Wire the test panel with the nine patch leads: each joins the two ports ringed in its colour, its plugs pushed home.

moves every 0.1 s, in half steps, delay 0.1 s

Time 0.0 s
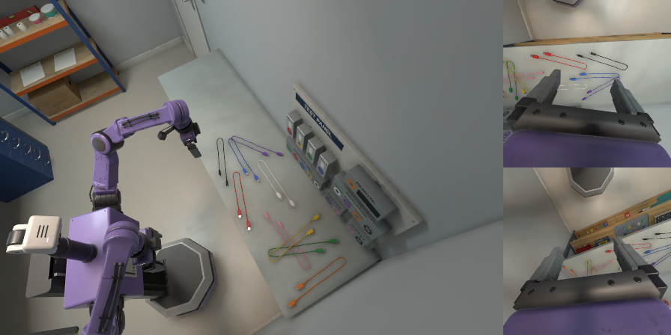C563 R402705280500600500474500597094e379682206 L420714387500600500474500597094e340687383

hold
R502494506501500497500 L499502498499492503500
R507486513504498494500 L500504494498482507500
R514468527512498485500 L504514486496468512500
R522450543519496476500e507498519 L508522474493454517500
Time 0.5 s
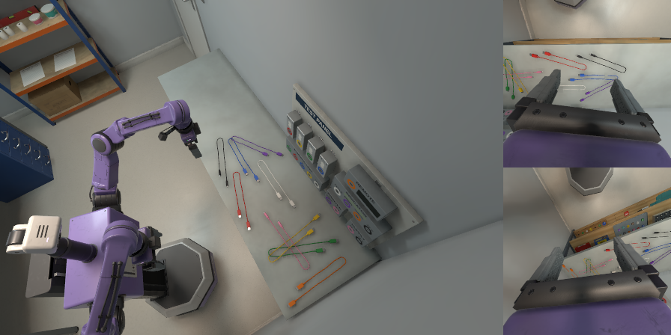C563 R403704282502600502473499596094e379681206 L419715387498600499468500595094e341687382

R526424561527496467500e508496529 L514534461488442521500
R529404577534494463500 L519542451485434522500
R527380588542492458500 L523550445483430523500
R521360596547492454500 L526552440480428522500
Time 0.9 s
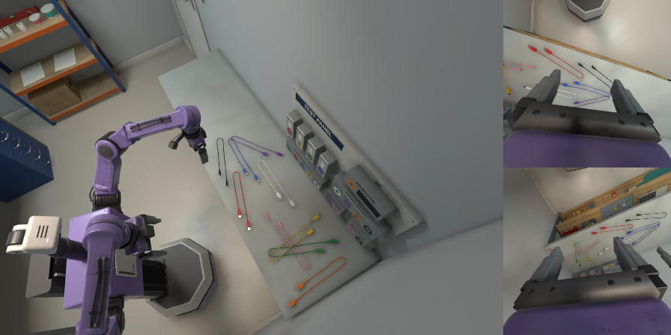C563 R407691292520596518470489595094e380680211 L422721380487599490438500578094e347687377

R512342600554490454500 L527554438477426519500
R505328598558490454500 L530552434476426515500e514512504
R498322590562490459500 L532554434472426512500
R492320581563492463500 L534556433472428510500
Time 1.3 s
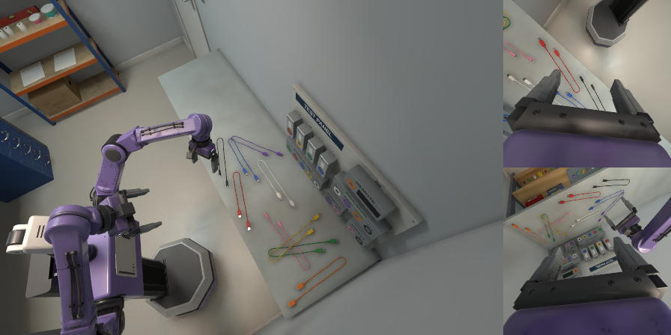C563 R409664309542578547459470586094e377677220 L427730369485594471410500544094e352689374

R490324569565492469500 L536556432470428506500
R488332557563492474500 L538556434472428504500
R492346543560494479500 L541554435470426500500
R494362532556494485500 L541554437471426497500
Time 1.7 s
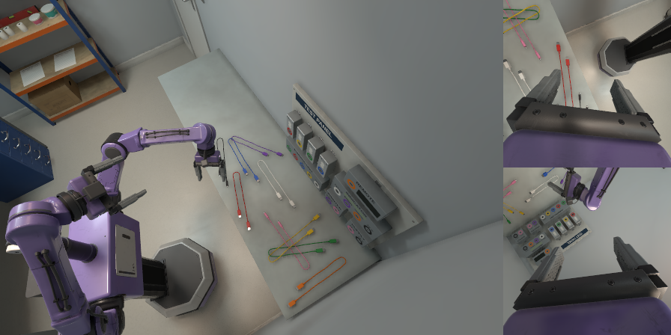C563 R408635320550548572449450570094e373675230 L433740358498587451400500503094e351689376

R497384522549496489500 L544554438470426493500
R501404515542496492500 L544554438471428489500
R503428509532498495500 L545554440474428486500
R504450505524498496500 L544552444475428483500
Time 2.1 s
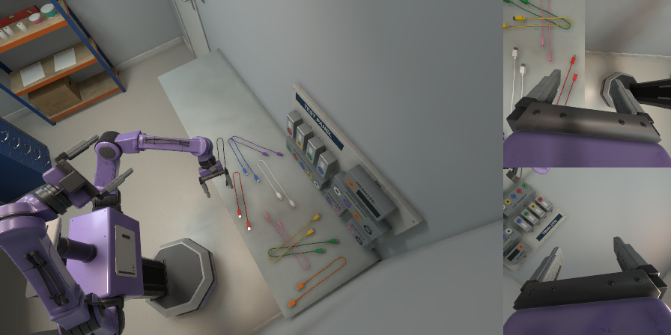C563 R407616324550524583444436553094e370675237 L441750347525577441408499460094e347686376

R503470503 L544550449478426480500
R502484499508500497500 L540550452479426478500
R502494499 L538546457481428477500
R500498500502500499500 L534542463486432477500
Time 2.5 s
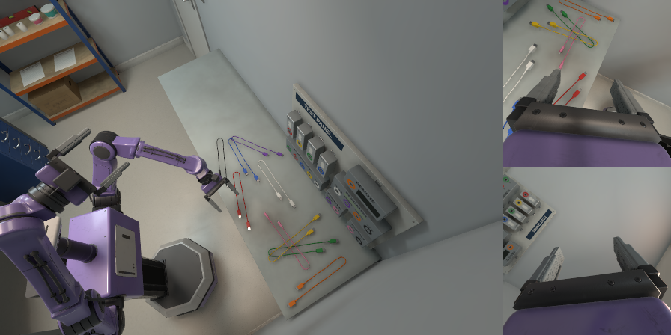C563 R408611324550516585443433547094e369675239 L449758338557565449434500425094e343684375

L526534472488440479500
L521526480493448481500
L513514489495460485500
L509504495497470486500
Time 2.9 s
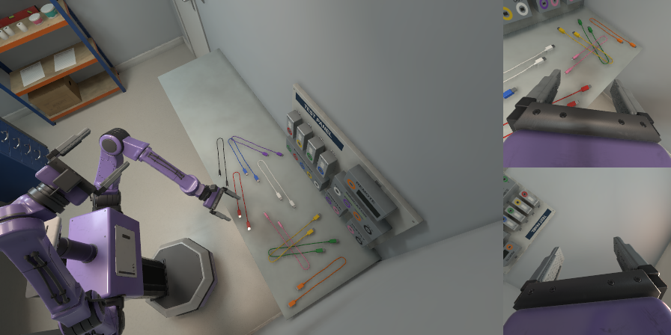C563 R408611325550516585443432546094e369675239 L453765333578554469464500407094e346691384

L504500499497480491500
R499500498
hold
hold
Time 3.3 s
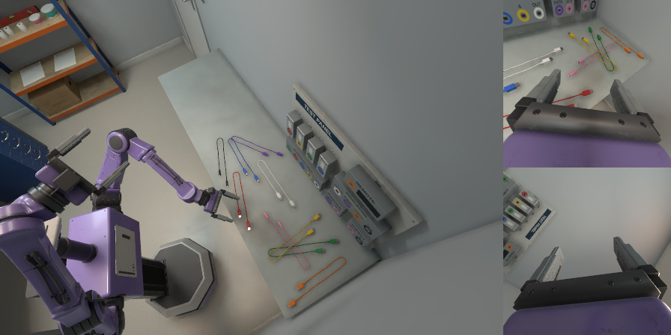C563 R408611324550516585443432546094e369675238 L454765333584550478475499403094e349697389

hold
L499498498 B500500495
B500500482
L501498497 B500500463
L502500495 B500500447
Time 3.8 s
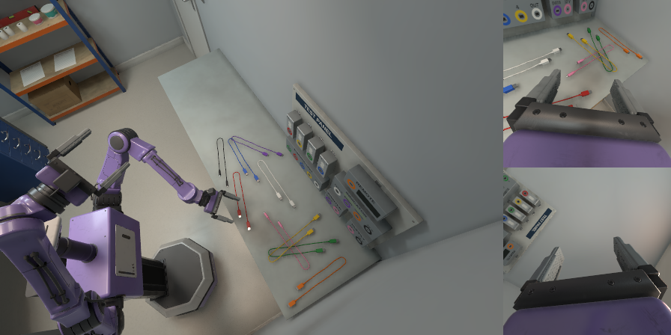C563 R408611323552516584444433548094e369675237 L455765330583550476473499404094e351697388

R503500490 B500500436
B500500432
L499500498 B500500433
B500500441
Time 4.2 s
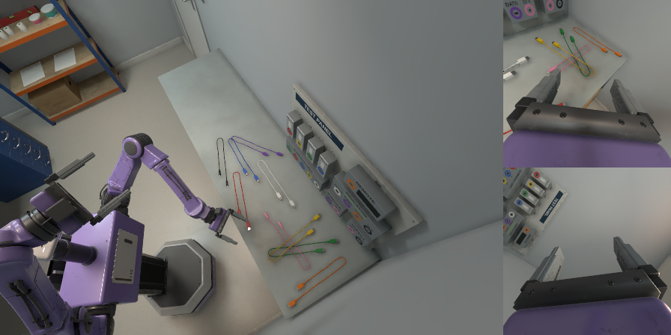C563 R415611305565516574453432556094e360675228 L462765304578550462457500410094e369697380

B500500454
R499500504 B500500471
R500500506 B501500488
L500498506 B508500498
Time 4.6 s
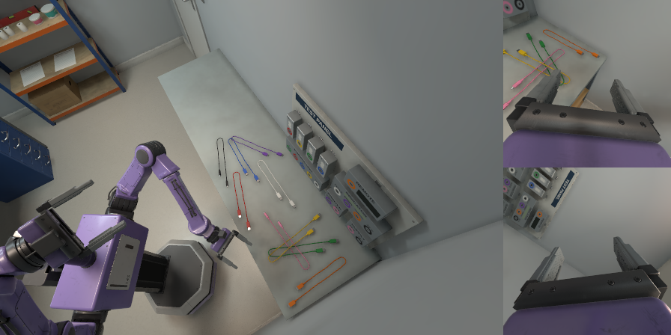C563 R417611290575516564461432562094e353675221 L463765283572550452444500417094e382697371

R500500506 B519500501
B533500501
B544500500
L509508497 B554500500
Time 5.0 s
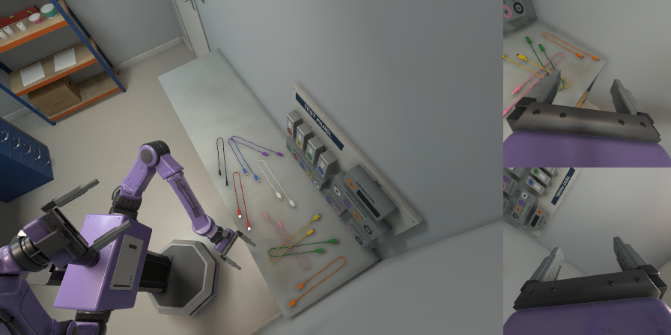C563 R422610291576516564461433563094e359675221 L469764283572549451444500417094e390697370

B561500500
B565500500
B566500499
B564500499
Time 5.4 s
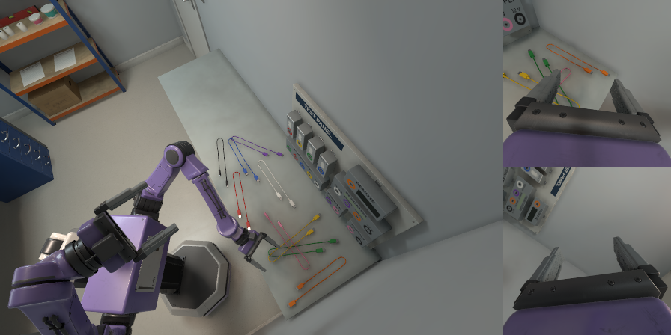C563 R449611288575516564461432563094e384675220 L495765281572550451444500417094e414697368

B560500499
B552500500
B542500500
B530500500
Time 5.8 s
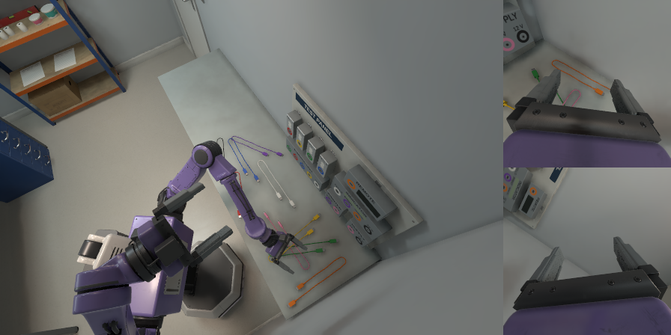C563 R475611286575516564462432563094e409675218 L521765278571550451444499417094e440697367

B517500500
B506500504
B500500517
B499500536
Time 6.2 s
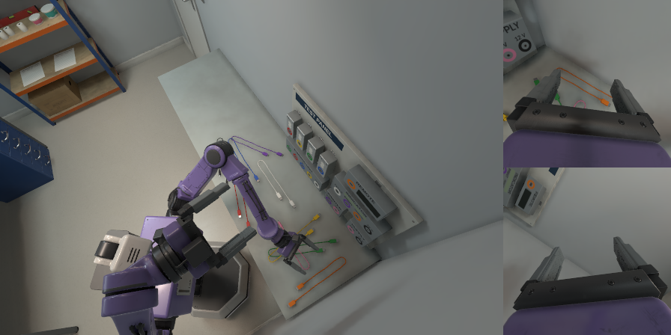C563 R484611286575516564461432563094e418675217 L529765278572550451444499417094e448697366

R498500505 L499498504 B500500551
L503500508500500500500 B500500555
R505502507 B500500547
B500500531
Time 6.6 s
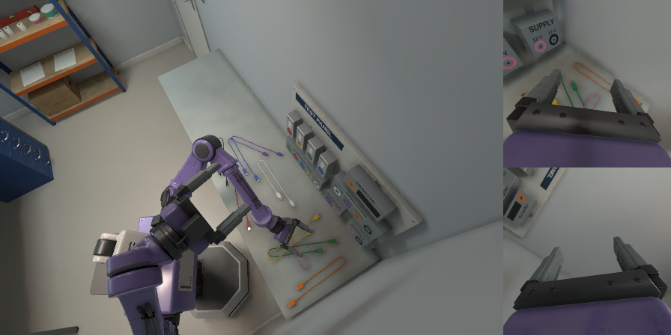C563 R480611299567516573454432557094e425675223 L527765298577550461455500411094e436697374

R495496493 L498498494
R499498490 L499500492
hold
hold
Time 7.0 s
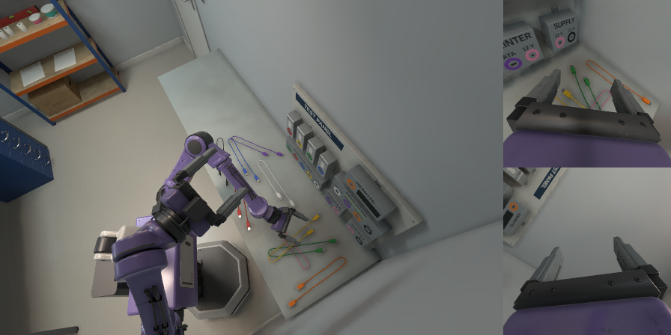C563 R478610305563516576450433555094e427675226 L525765306579550465460500408094e430697377

R501500502
hold
hold
hold
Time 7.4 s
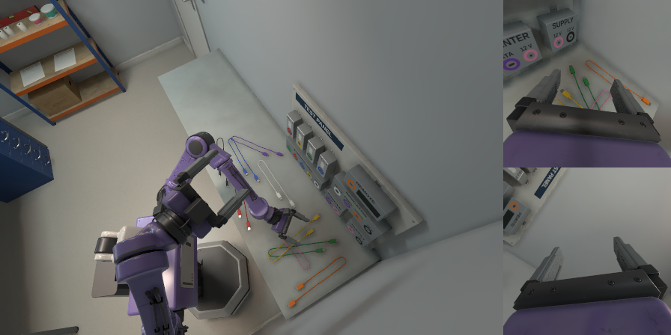C563 R479611305563516576451433555094e427675225 L526765305579550465460500408094e430697377

hold
hold
hold
hold
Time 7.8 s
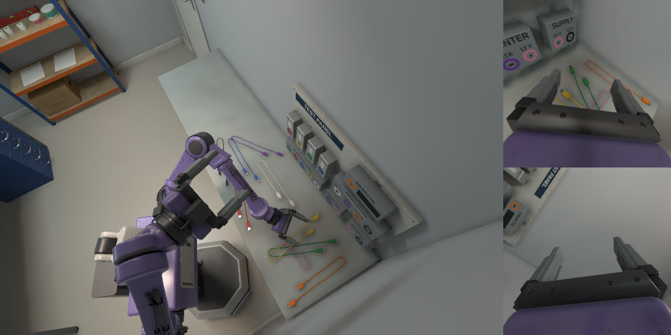C563 R479611304563516576451432555094e427675225 L526765305579550465460500408094e430697377

L500506487501490504460
L499514473503478508460
L497528448505462513460
L495542425505452515473
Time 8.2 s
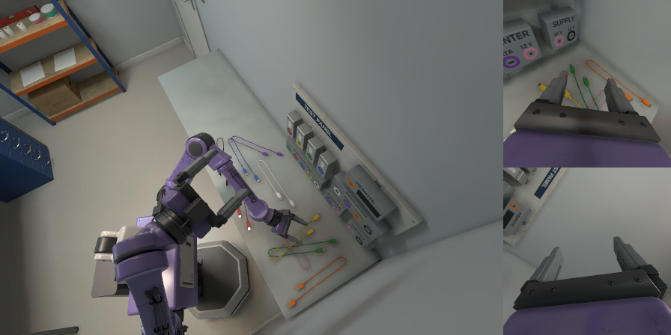C563 R479611305563516576451433555094e427675225 L526766304580551469464500407055e432696374

L491558401505444520500
L491568391503440520500
L490576391501440521500
L491576401498446520500
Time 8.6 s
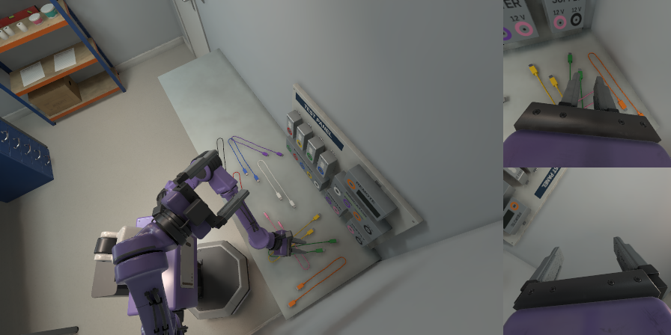C563 R479611304563516576451432555094e427675225 L525774289580560495494500400028e441693348

L491574420498454518500
L496566440496462514500
L500556464499472509500e524560443
L504542482498482507500e521550469
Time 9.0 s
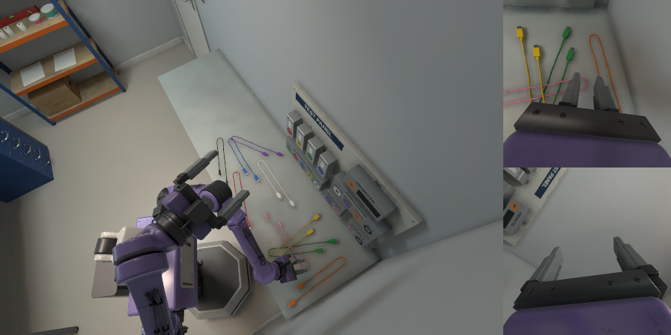C563 R479611304563516576451432555094e427675225 L524787275570569518524500403028e448704325

L504526494e516532490
hold
hold
L500500500
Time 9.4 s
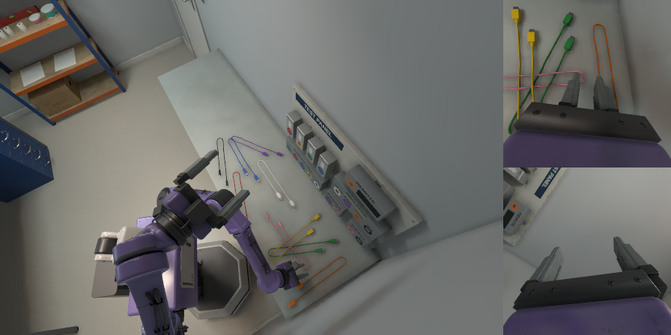C563 R479611304563516576451432555094e427675225 L525793272567571523532500405028e451710321

hold
L503502501
L515512507e511518507
L530522513e520534514
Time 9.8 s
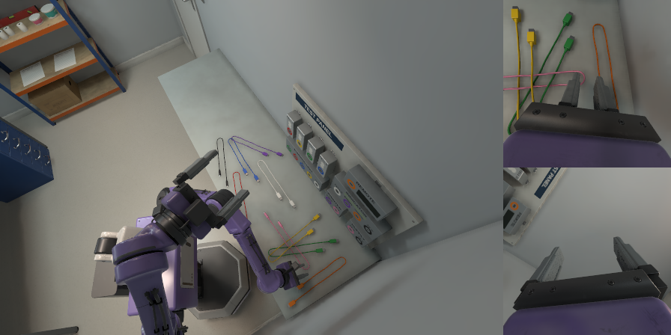C563 R479611304563516576451432555094e427675225 L525793272567571522532500405028e451710321

L538536517e525546510
L538544517499500498500
L527544512
L515536505
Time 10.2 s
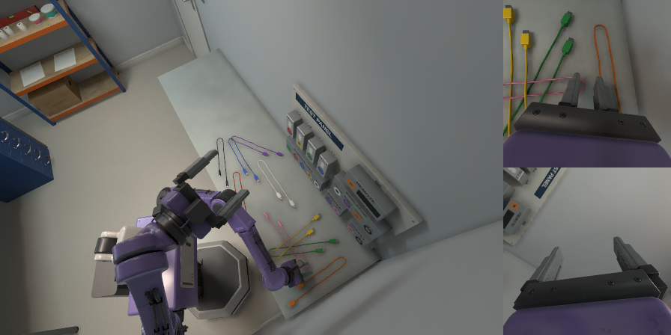C563 R479611305563516576451432555094e427675225 L530798275567571523532500405028e454717323

L505522502
hold
L500502500
hold
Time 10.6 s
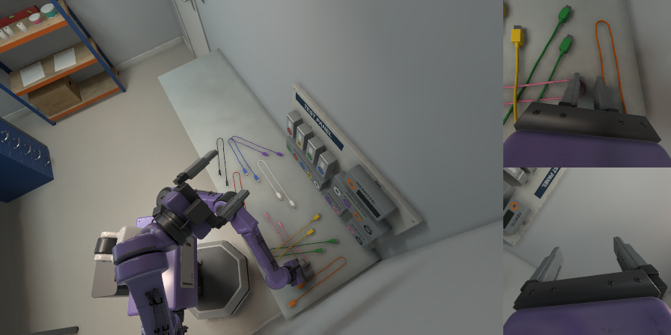C563 R479611304563516576451432555094e427675225 L532803275567571522532500405028e456720323

hold
L500502500
L500506500
L500510500501498502500
L500512500
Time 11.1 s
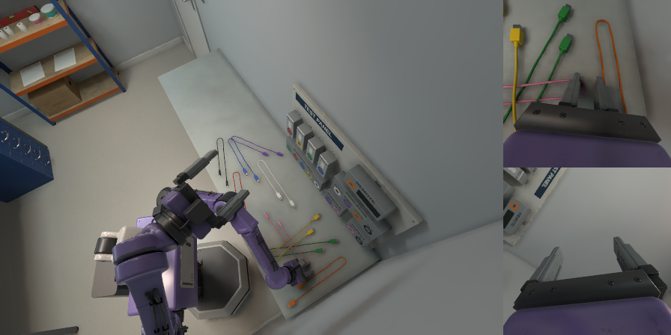C563 R479611304563516576451432555094e427675225 L532804275567571522532500405028e456720323

L500512500
L500500500
hold
hold
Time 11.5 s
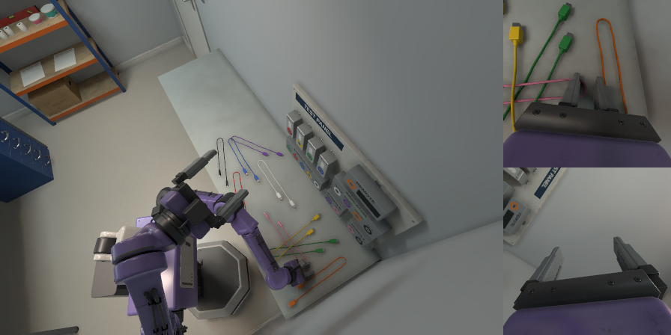C563 R478611304563516576451432555094e427675225 L532804275567571523533500405028e456721322

hold
hold
hold
L500500500500500500497
hold
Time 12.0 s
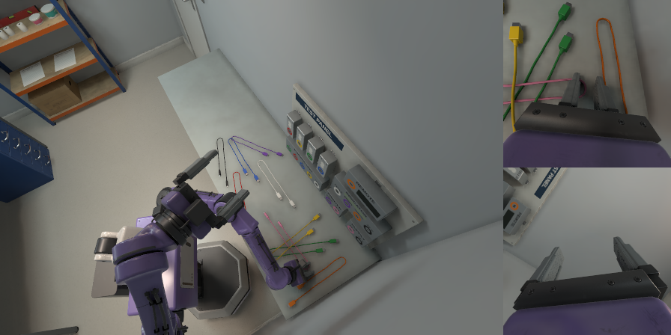C563 R479611304563516576451432555094e427675225 L532804275567571523533500405028e456721322

L498502501500500500497
L498502501500500500497
L498502501500500500497
L500502500500500500497
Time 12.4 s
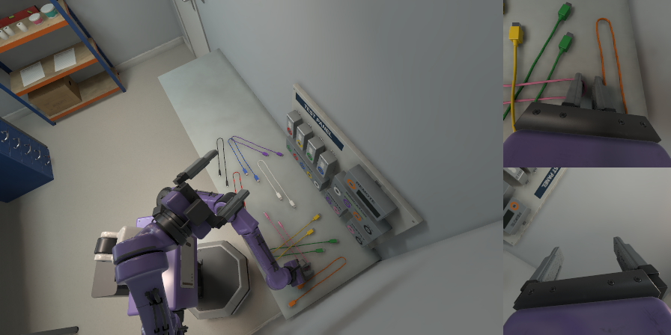C563 R479611304563516576451432555094e427675225 L532804275567571523533500405023e456721322

L500502500500500500497
L500502500500500500497
L500502500500500500497
L500502500500500500497
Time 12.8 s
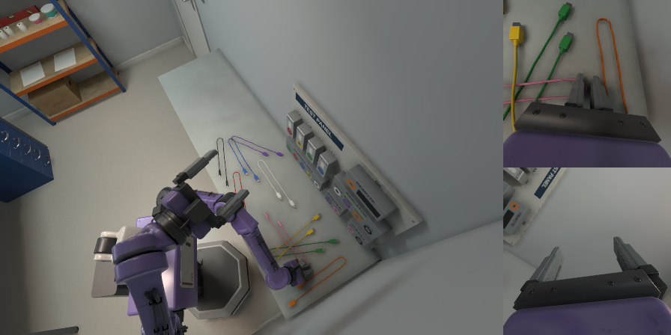C563 R479611305563516576451432555094e427675225 L532804275567571523533500405017e456721322

L500502500500500500497
L500502500500500500497
L500502500500500500497
hold
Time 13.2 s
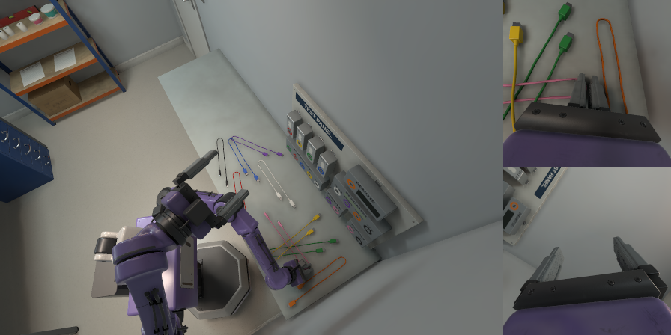C563 R479611304563516576451432555094e427675225 L532804275567571523533500405011e456721322

L500502500501500502497
hold
L500502500500500500497
L503486497
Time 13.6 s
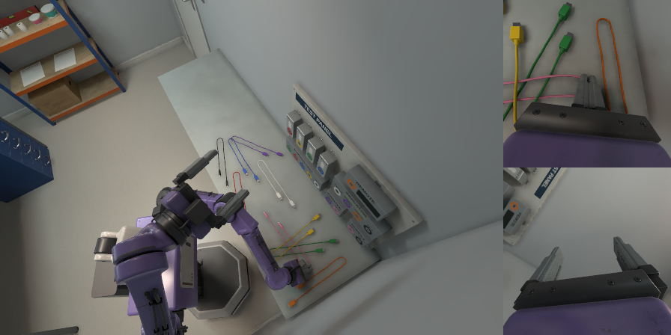C563 R479611304563516576451432555094e427675225 L532804275567571523533500405004e456721322

L506466492
L509438488
L506418487
L505408490500500500507
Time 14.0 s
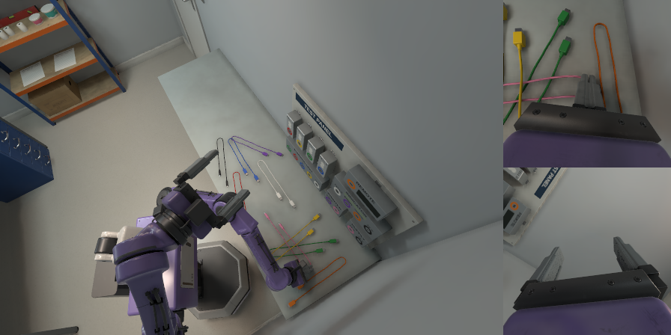C563 R479611304563516576451432555094e427675225 L533799274567571523533500405002e455719322

L504402492
L502402495500500500507
L501402497
L500402500
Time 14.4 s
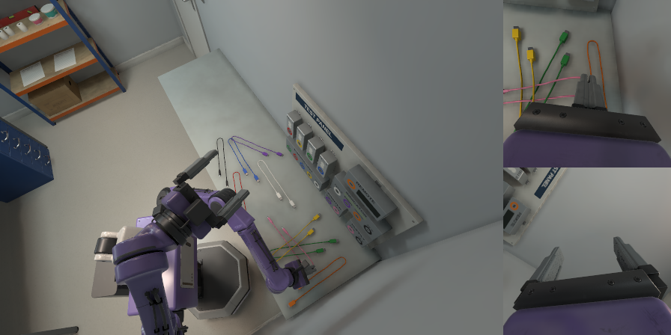C563 R479611304563516576451432555094e427675225 L533783273567571523533500405003e452712323

L499404503
L499402503
L499402504
L498402505500502500500
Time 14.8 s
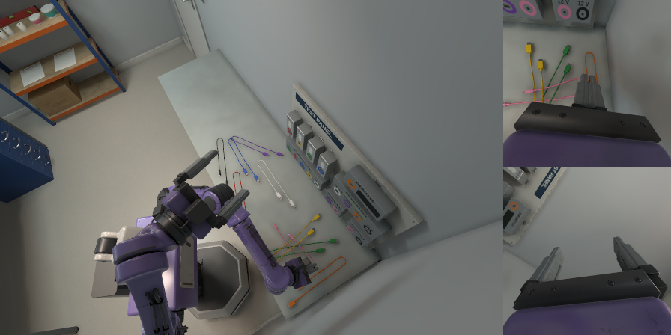C563 R479611304563516576451432555094e427675225 L533767273567571523533500405003e449705325

L498404505
L498404505500506500500
L498404505500510500500e475464513
L498402505500516500500
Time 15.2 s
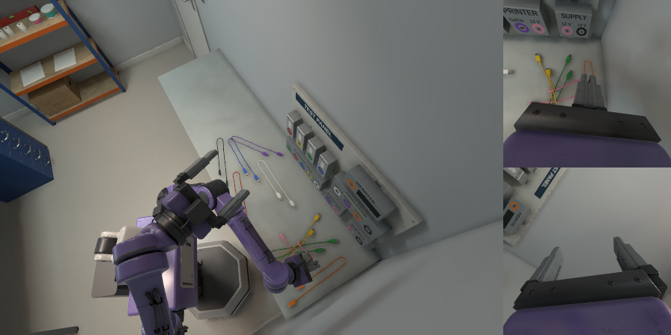C563 R479611304563516576451432555094e427675225 L533750274567571522531500405003e445699327

L497402503500520500500
L497402503500522500500
L496404501500524500500
L499402503500526500500
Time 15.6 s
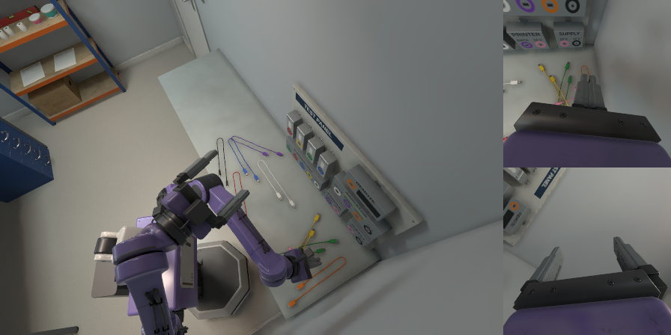C563 R479611304563516576451432555094e428675225 L532733274569571515521500402003e441693331

L498402501500526500500
L498404501499524498500
L498410501499522498500
L500422500499516498500
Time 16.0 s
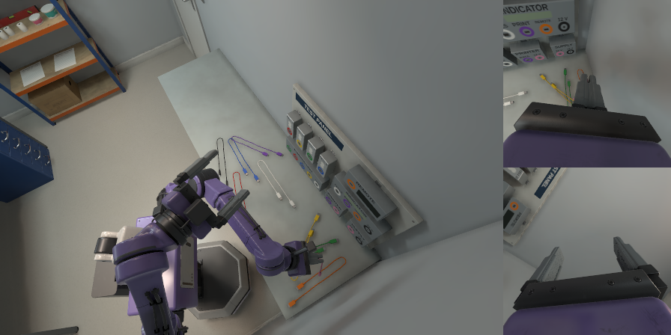C563 R479611304563516576451432555094e427675225 L532716274570571504506500400003e439690335

L499438498500512500500
L499462498
hold
L500494500
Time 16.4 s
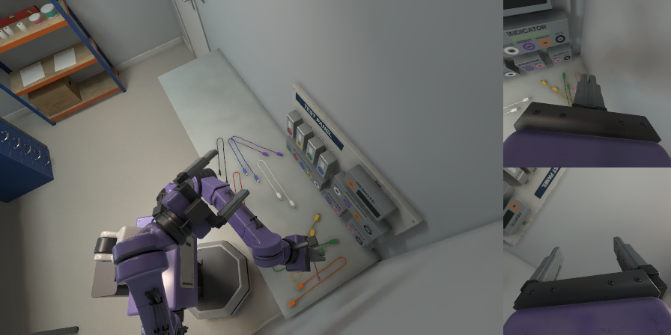C563 R479611304563516576451432555094e428675225 L532705274571571498498500400003e438689334

hold
hold
hold
hold
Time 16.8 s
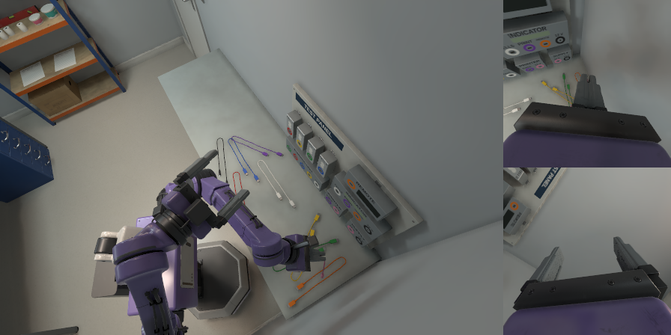C563 R479611304563516576451432555094e427675225 L532704274571571498497500400003e438689334

hold
hold
hold
hold
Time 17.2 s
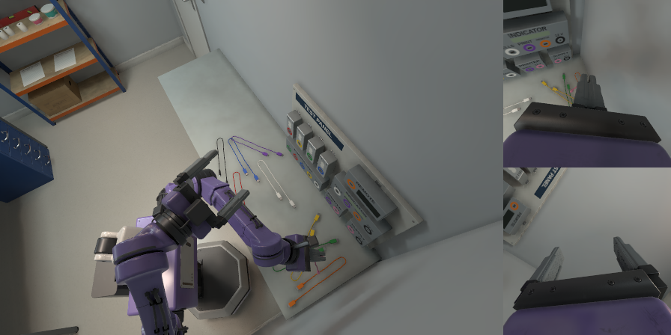C563 R479611304563516576451432555094e427675225 L532704274571571498497500400003e438689334

hold
hold
hold
hold
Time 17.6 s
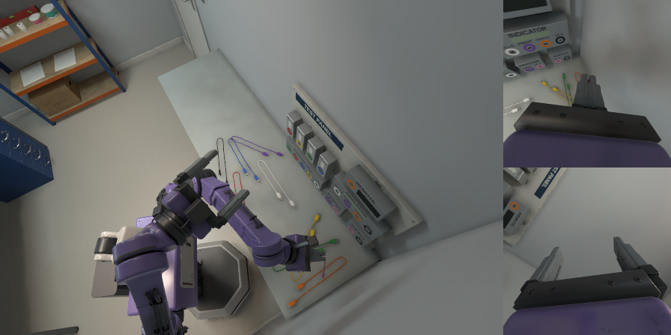C563 R479611304563516576451432555094e427675225 L532704274571571498497500400003e438689334

hold
hold
hold
hold
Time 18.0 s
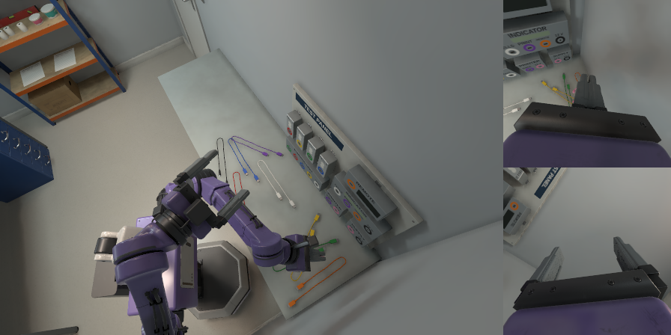C563 R479611304563516576451432555094e427675225 L532704274571571498497500400003e438689334

hold
hold
hold
hold
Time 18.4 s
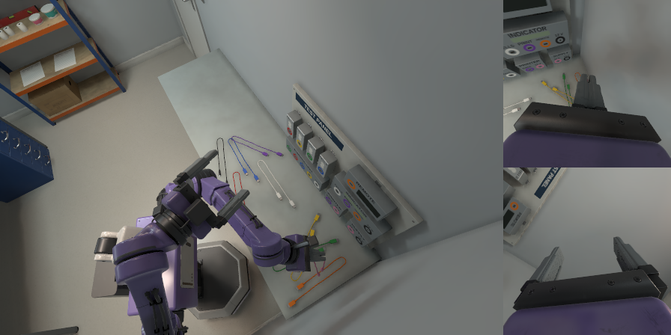C563 R479611304563516576451432555094e427675225 L532704274571571498497500400003e438689334

hold
hold
hold
hold
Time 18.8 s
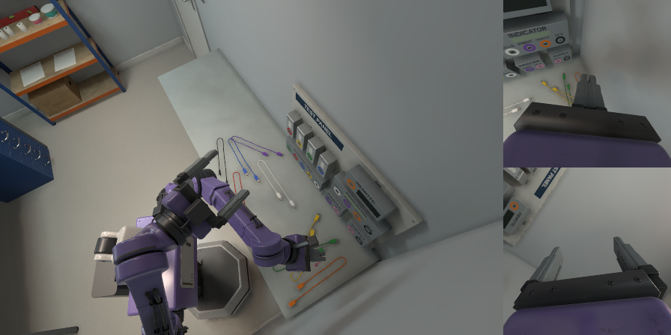C563 R479611304563516576451432555094e427675225 L532704274571571498497500400003e438689334

hold
hold
hold
hold
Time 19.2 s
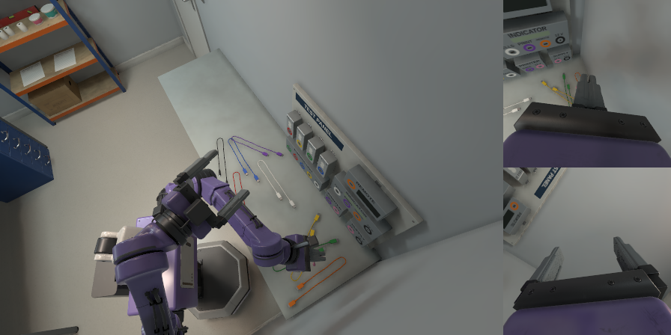C563 R479611304563516576451432555094e427675225 L532704274571571498497500400003e438689334

hold
hold
hold
hold
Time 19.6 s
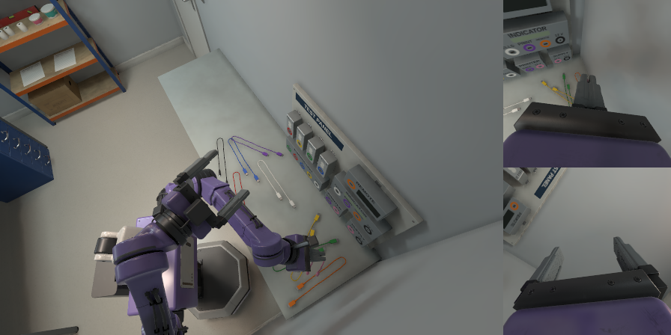C563 R479611304563516576451432555094e427675225 L532704274571571498497500400003e438689334

hold
hold
hold
hold
